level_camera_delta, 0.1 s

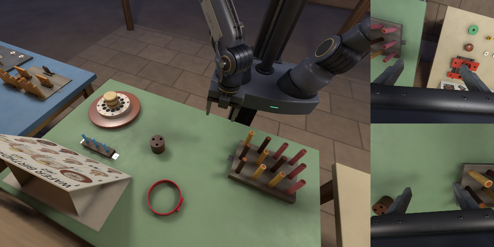R 144 495 441, -1 100 0, 95 0 -32, 82. L 583 355 231, 0 100 0, 96 0 -28, 110. Base. Camera 659, 2 78 62, 100 -3 0

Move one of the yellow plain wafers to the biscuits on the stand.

R552496481500501499500 L500500500500500500500 B500500500
